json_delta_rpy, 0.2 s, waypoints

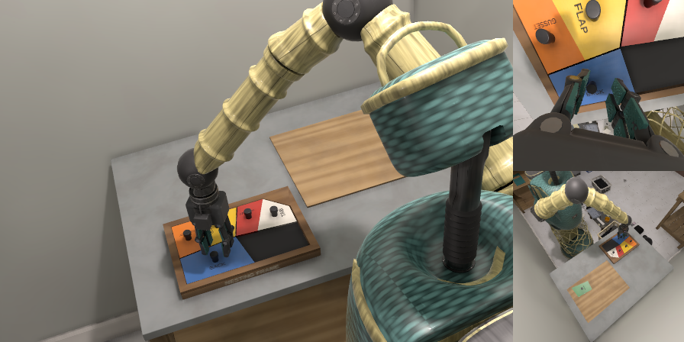R 614 225 74, 1 0 -100, -60 -80 -1, 40. Camera -425 404 1129, 74 -22 -64, -39 -91 -14

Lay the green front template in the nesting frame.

{"arm": {"position": {"x": 7.2, "y": -41.0, "z": 7.5}, "rotation": {"roll": 0.0, "pitch": 0.0, "yaw": -5.1}}}
